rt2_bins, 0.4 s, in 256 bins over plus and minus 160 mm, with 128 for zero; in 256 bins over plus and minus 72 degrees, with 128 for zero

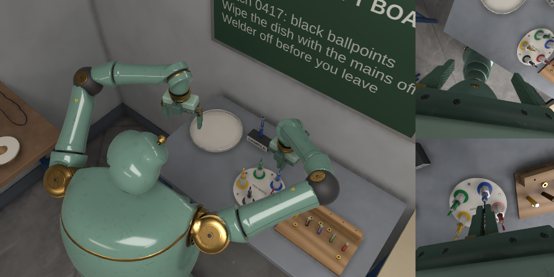R 481 -353 1002, -2 1 -100, -40 -92 0, 4. L 412 -1 1201, 0 0 -100, 0 -100 0, 110. Base. Camera -318 -401 2166, 56 24 -79, 36 -93 -3

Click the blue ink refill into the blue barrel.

0 128 128 126 128 128 128 255 128 128 128 128 128 128 0 128 128 128
